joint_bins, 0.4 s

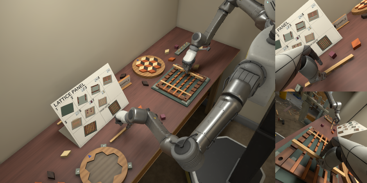R joints 84 57 -127 109 -6 9 69, 493 -120 866, 0 4 -100, 1 100 4, 0, tips 17 42 133, 17 63 135, 7 49 68, -11 46 60. L joints 2 75 -30 111 36 -37 45, 545 497 857, 6 -1 -100, -100 6 -6, 16, tips 15 -28 134, 16 -73 135, 7 -47 80, -11 -43 71. Torso joints 774. Base. Camera -44 1077 1966, 45 -54 -71, -78 -62 -2

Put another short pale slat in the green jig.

122 125 130 125 127 127 125 1 128 128 128 128 128 127 128 128 128 128 128 128 128 128 128 128 128 128 128 37 128 128 128 128 128 128 128 128 128 128 128 128 128 128 128 128
